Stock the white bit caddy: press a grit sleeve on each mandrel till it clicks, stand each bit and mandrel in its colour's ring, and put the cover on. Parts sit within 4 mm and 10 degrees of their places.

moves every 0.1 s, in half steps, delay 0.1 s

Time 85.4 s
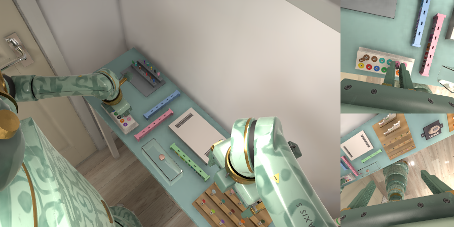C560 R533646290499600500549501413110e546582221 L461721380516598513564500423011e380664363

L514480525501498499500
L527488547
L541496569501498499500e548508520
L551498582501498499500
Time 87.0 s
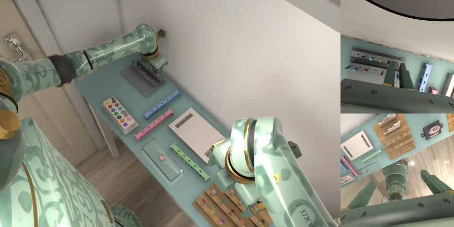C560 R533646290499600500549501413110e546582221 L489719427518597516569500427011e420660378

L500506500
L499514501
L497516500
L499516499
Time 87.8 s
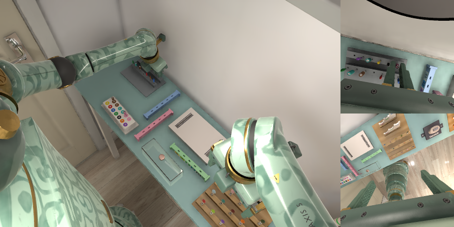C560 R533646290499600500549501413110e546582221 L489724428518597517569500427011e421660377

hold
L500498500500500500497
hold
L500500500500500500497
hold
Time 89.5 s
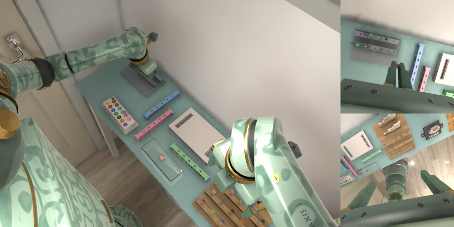C560 R533646290499600500549501413110e546582221 L481709410518597517567500426007e403662376

L457500415499502501500
L456500414
L456502417497502500500
L459502422e455502472
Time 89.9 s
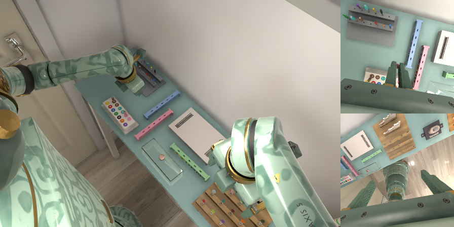C560 R533646290499600500549501413110e546582221 L472709392518597517566501425007e391663371

L467502434499502501500
L476506451
L484506470500502500500
L493504487
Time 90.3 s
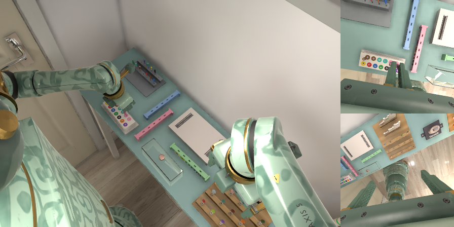C560 R533646290499600500549501413110e546582221 L465709378518597516565500424007e383663366

hold
hold
hold
L500518500
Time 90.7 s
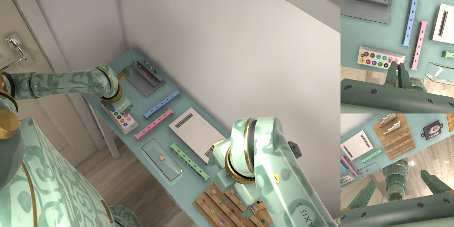C560 R533646290499600500549501413110e546582221 L464710377519597516565500424007e381663365

L500536500
L499536499
L500528497
L499524499
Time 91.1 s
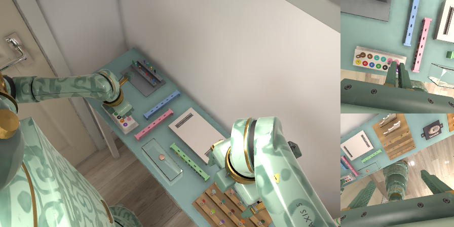C560 R533646290499600500549501413110e546582221 L464716377519597516565500424007e381664363

L500520500
L500520500
L500520500
L499512499
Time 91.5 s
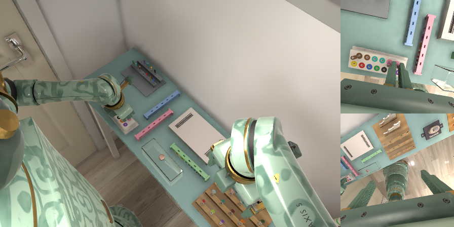C560 R533646290499600500549501413110e546582221 L464721377519597516565500424007e382665361

hold
hold
hold
L500500500500500500504
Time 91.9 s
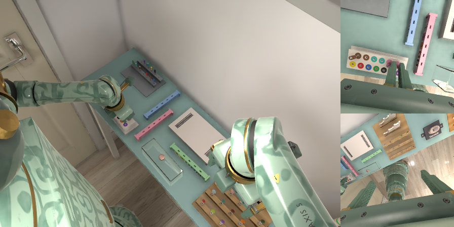C560 R533646290499600500549501413110e546582221 L464722376519597516565500424007e382666361

hold
hold
hold
L500492500
L500478500
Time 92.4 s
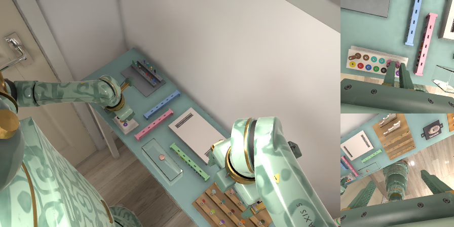C560 R533646290499600500549501413110e546582221 L464722376519597516565500424011e382666361

L500472508
L501478524499500501500
L504488547499498501500
L507496572499498501500
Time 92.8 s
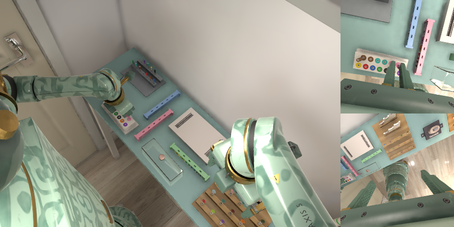C560 R533646290499600500549501413110e546582221 L464717380518597515565500424011e382664363

L507500586499498501500
L509500593e526492528
L510500595500498500500e531494525
L510498598500498500500e535490527
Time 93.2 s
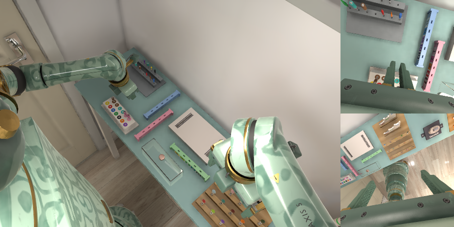C560 R533646290499600500549501413110e546582221 L466718399517597515566500425011e386662370

L509498596500498500500e540488528
L509498596500498500500e544490527
L509500593501498501500
L509500590501498501500
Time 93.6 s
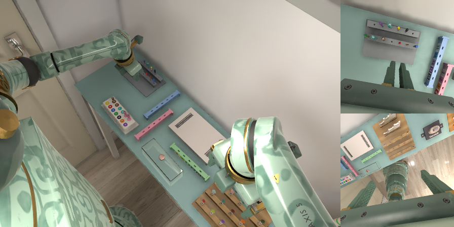C560 R533646290499600500549501413110e546582221 L468717420516598514567499426011e395660376

L507502575501498501500
L506508554501498501500
L503508531500498500500
L500504511
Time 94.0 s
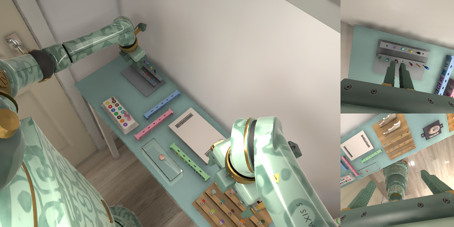C560 R533646290499600500549500413110e546582221 L470719435515598514568500427011e406657380

hold
hold
L500500500
hold
hold
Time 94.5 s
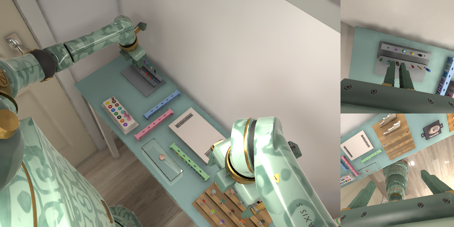C560 R533646290499600500549501413110e546582221 L470719435515598514568500427011e407657381

L501504499
L503512497
L501516499
L499516499
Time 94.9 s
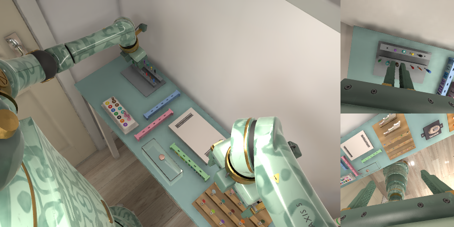C560 R533646290499600500549501413110e546582221 L470721435515598514568500427011e408658380

L499514499
L497512500
L499506501
hold
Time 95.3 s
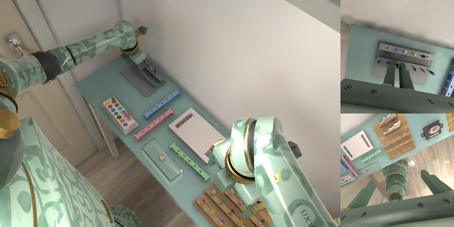C560 R533646290499600500549501413110e546582221 L470724435515598514568500427011e408658380

hold
hold
L499498499500500500497
hold
L500500500500500500497
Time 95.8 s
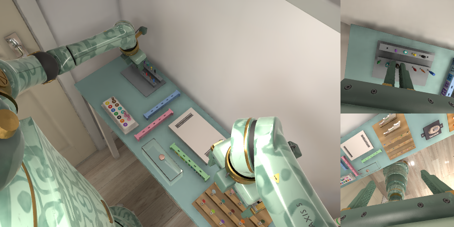C560 R533646290499600500549501413110e546582221 L470724435515598514568500427008e409658380

L500500500
L500492500
L500478500
L500460500
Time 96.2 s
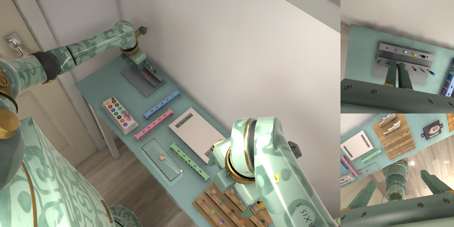C560 R533646290499600500549501413110e546582221 L470723435515598514568500427007e409658380

L497442500
L494438492
L490450476
L481472456500502500500
